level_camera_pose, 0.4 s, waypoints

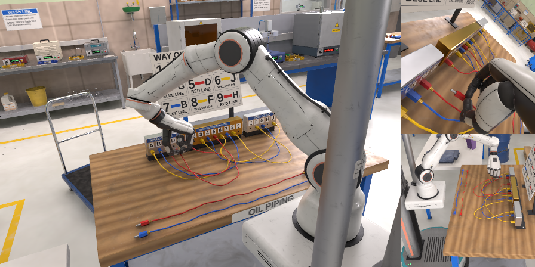R -113 527 987, 1 100 -4, 88 1 48, 0, tips 25 55 154, 27 75 157, 9 64 89, -14 61 79, -32 59 72. Base. Camera 590, -3 41 91, 100 6 0
R472632497501600496588501548000t500500500i500500500m500500500r500500500l500500500 B500500500

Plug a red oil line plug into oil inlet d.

R469636507502600496591500541000t501508495i501493496l501500500
